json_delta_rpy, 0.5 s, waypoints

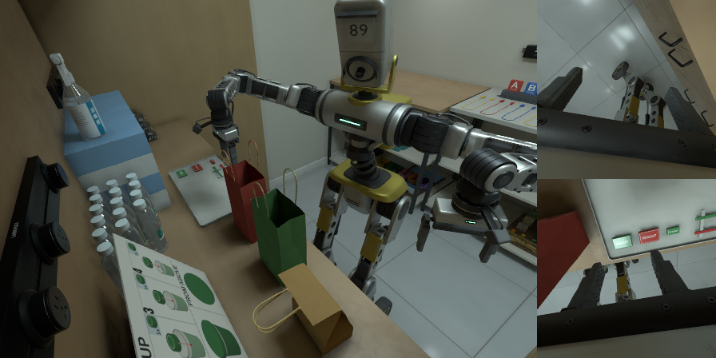R 399 -285 1091, 0 0 -100, -16 -99 0, 62. L 291 396 1072, 0 0 -100, 50 -87 0, 110. Base. Camera 818 458 1574, -50 -64 -57, -74 66 -9

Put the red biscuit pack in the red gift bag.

{"right": {"position": {"x": -39.2, "y": -47.2, "z": -108.0}, "rotation": {"roll": 0.0, "pitch": 0.0, "yaw": -0.1}}, "left": {"position": {"x": 0.0, "y": 0.0, "z": -0.1}}}
